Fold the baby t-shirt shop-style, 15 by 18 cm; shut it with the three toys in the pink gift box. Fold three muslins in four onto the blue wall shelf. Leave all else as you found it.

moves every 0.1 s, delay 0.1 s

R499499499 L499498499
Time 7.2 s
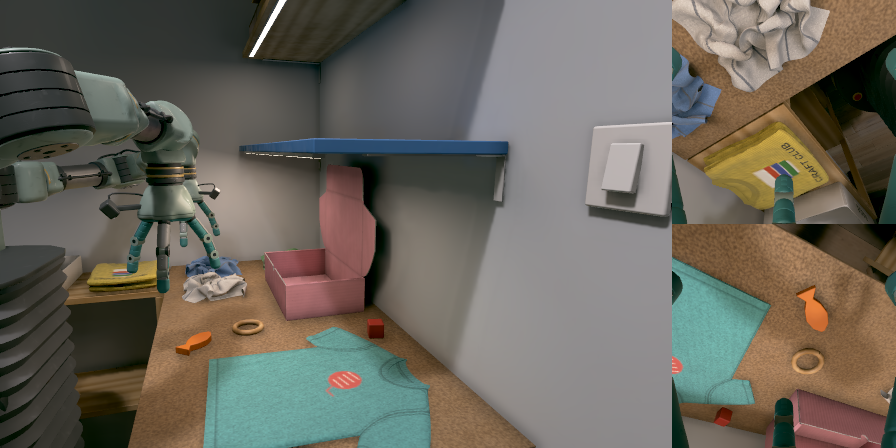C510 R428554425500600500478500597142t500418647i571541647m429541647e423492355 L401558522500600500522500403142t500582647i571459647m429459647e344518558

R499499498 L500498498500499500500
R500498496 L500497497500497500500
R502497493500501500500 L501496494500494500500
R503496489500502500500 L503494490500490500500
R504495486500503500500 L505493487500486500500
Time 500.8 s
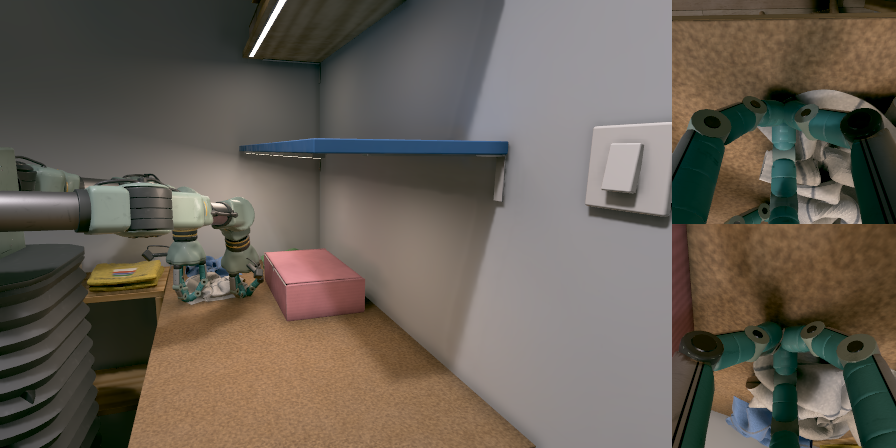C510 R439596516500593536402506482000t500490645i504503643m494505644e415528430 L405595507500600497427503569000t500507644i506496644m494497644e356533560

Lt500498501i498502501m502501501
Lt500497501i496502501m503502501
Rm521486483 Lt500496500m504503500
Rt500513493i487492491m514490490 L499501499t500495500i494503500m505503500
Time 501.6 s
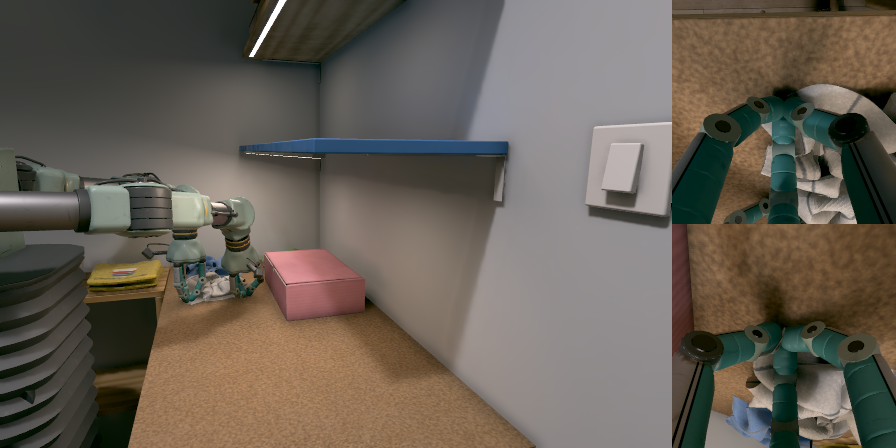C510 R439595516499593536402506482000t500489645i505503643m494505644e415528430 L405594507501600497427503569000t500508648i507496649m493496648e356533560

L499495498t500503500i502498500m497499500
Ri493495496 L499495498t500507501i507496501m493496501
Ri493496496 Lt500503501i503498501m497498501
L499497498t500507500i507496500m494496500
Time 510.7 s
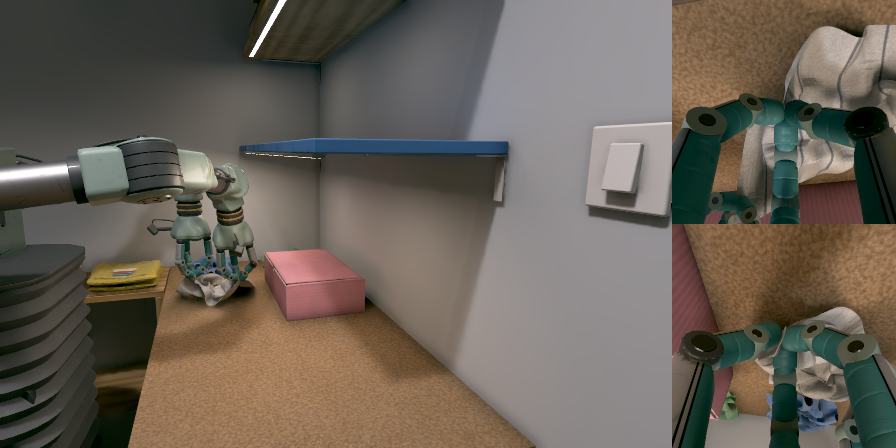C510 R440577495501597526401497516000t500489645i505503643m494504644e426509411 L410578505500600500439501579000t500508643i508497643m494498643e363523557

R499481469496510502500 L505481491500514500500
R499481469496510502500 L505482491500515500500
R499481469496510502500 L505482490500515500500
R500482468497510502500 L505482490501515500500m521510484
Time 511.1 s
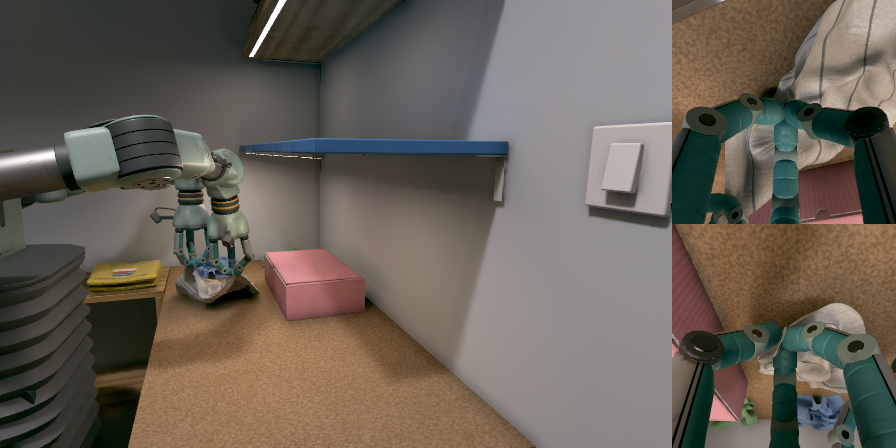C510 R440570483502598521405495530000t500489645i505503643m494504644e429502401 L412571502500600499455501589000t500508643i508497643m494498643e366518555

R500482468497510502500 L506482489501515500500
R500482468497510502500 L506482489500515500500
R499481468497510502500 L506481488500515500500
R499481468497510502500 L505481488500515500500
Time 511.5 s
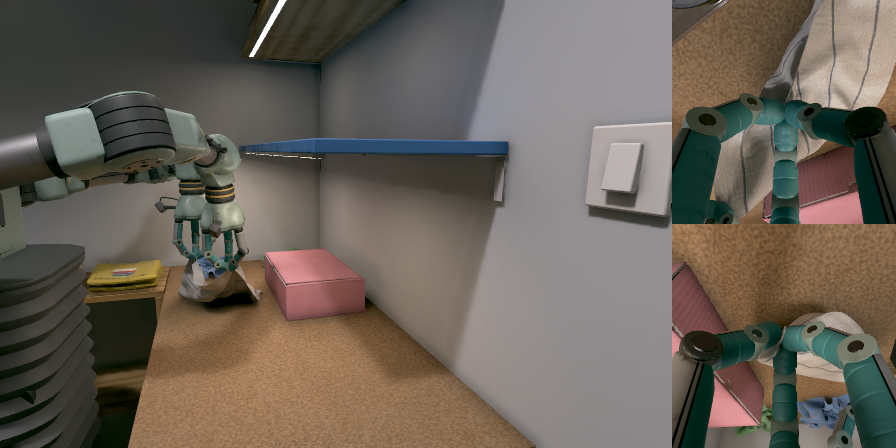C510 R440564471502598517410494543000t500489645i505503643m494504644e430496392 L414565498500600500474500597000t500508643i508497643m494498643e370513552

R499481469496510502500 L505481487500515499500
R499481469496510502500 L504481487500515500500
R498481470497510502500 L504480487500515500500
R498479470497510501500 L504479487500515500500
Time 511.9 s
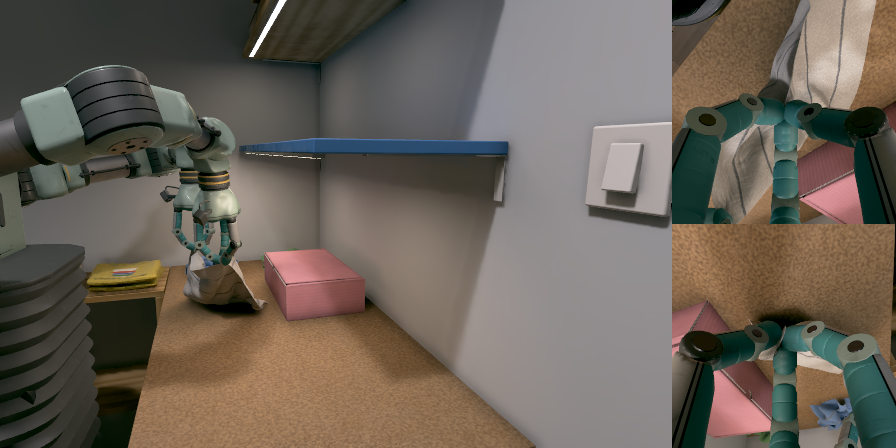C510 R440557460501599513417494555000t500489645i505503643m494504644e430490383 L416558494500600500494500600000t500508643i508497643m494498643e374508549

R498479471497510501500 L504479486500515500500
R498478471497511501500 L504478486500515500500
R499478471497511501500 L504478485500516500500
R498478471497511501500 L504478485500516499500
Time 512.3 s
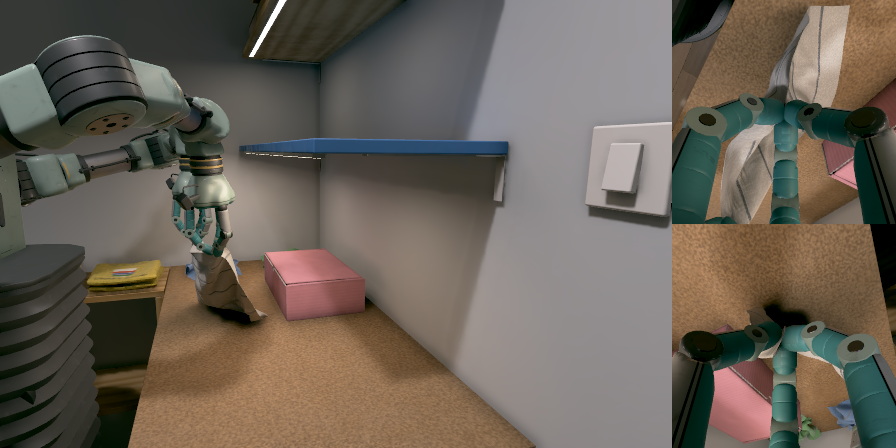C510 R440549449501600509425495566000t500489645i505503643m494504644e428484374 L418550489500600500514500599000t500508643i508497643m494498643e377502545

R498477472497511501500 L504477484500515500500
R497477472497511501500 L504477483500515500500
R497477472497511501500 L504476482500515500500
R497477472497511501500 L504477482500516500500
